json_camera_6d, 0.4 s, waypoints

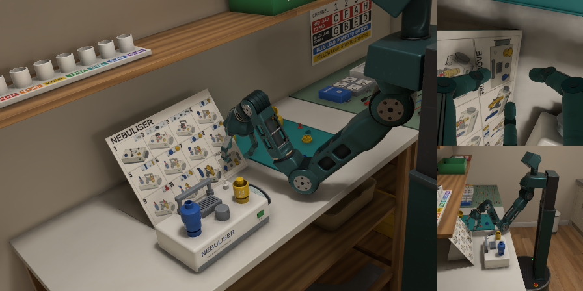R 50 22 1519, -13 80 59, 38 59 -71, 62, tips 0 -39 153, 34 20 153, -34 20 153. Base. Camera 827, -13 -88 -47
{"arm": {"position": [0.050, 0.022, 1.519], "rotation": [0.917, -0.133, 0.377, 0.378, 0.590, -0.713], "gripper": 0.062, "thumb": [0.000, -0.039, 0.153], "index": [0.034, 0.020, 0.153], "middle": [-0.034, 0.020, 0.153]}, "base": [0.000, 0.000, 0.000]}

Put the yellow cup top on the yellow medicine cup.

{"arm": {"position": [0.091, -0.060, 1.594], "rotation": [0.918, -0.290, 0.271, 0.379, 0.436, -0.816], "gripper": 0.062, "thumb": [0.000, -0.039, 0.153], "index": [0.034, 0.019, 0.153], "middle": [-0.034, 0.020, 0.153]}, "base": [0.000, 0.000, 0.000]}
